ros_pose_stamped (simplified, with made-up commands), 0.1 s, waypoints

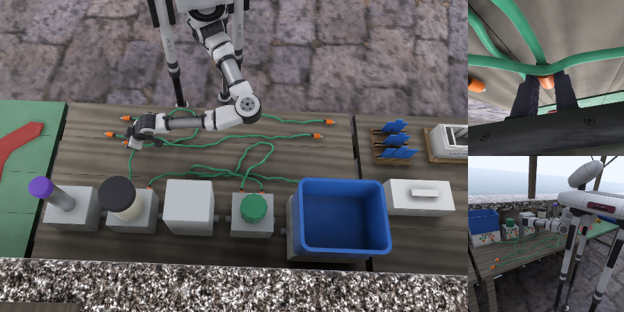R 493 -406 851, -20 -51 -84, 93 -37 0, 18. Base. Camera 1189 -168 2139, -38 12 -92, 26 97 2
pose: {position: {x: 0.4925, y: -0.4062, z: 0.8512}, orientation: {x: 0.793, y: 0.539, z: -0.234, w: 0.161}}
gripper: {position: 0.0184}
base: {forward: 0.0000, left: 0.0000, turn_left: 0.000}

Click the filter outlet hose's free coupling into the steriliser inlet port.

pose: {position: {x: 0.5200, y: -0.4296, z: 0.8803}, orientation: {x: 0.741, y: 0.610, z: -0.215, w: 0.180}}
gripper: {position: 0.0004}
base: {forward: 0.0005, left: -0.0001, turn_left: -0.001}
